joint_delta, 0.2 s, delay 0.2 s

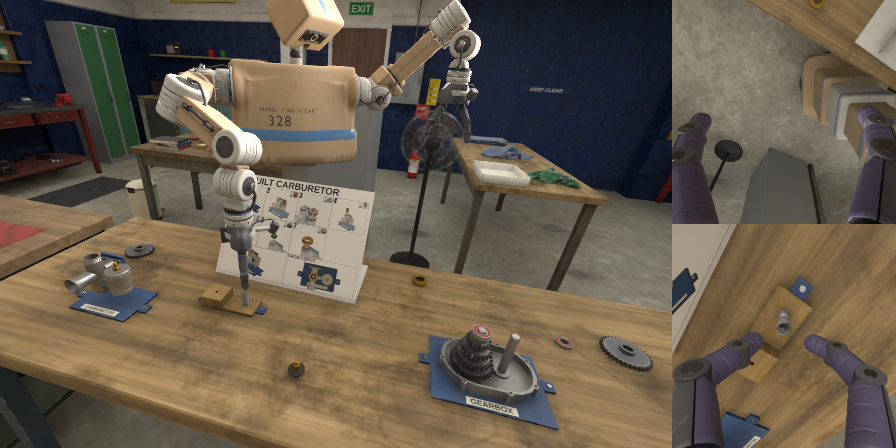R joints 89 9 -117 57 -66 13 138, 481 -198 96, 0 0 -100, 100 5 0, 36, tips 0 -27 146, 0 26 147. L joints -18 138 33 110 -76 43 -132, 326 392 392, 0 0 -100, 0 -100 0, 126, tips 0 75 146, 0 -74 147. Torso joints 615. Base. Camera 1113 -171 544, -86 26 -44, 27 96 5

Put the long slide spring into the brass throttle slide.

R500506501506501497500499t500500500i500500500 B500500500
